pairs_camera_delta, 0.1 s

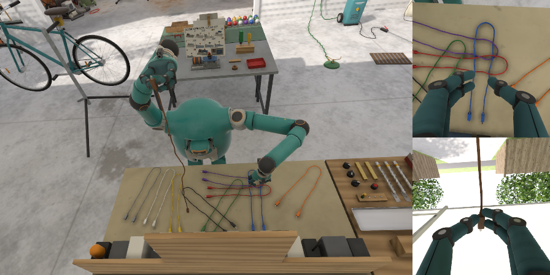R -133 -141 587, -2 68 -73, 99 -7 -8, 5, tips 0 -12 145, 12 9 146, -12 11 147. L 273 235 1164, 5 49 87, 100 -3 -3, 22, tips 0 20 145, 12 -19 146, -12 -19 146. Base. Camera 2038, -10 -67 -74

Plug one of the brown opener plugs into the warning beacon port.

R: position x=+0 y=+0 z=+0 grip=-5 thumb thumb_x=+0 thumb_y=+19 thumb_z=-10 index index_x=+0 index_y=-15 index_z=-7 middle middle_x=+0 middle_y=-17 middle_z=-8 | L: grip=+1 thumb thumb_x=+0 thumb_y=+0 thumb_z=+0 index index_x=+0 index_y=+0 index_z=+0 middle middle_x=+0 middle_y=+0 middle_z=+0
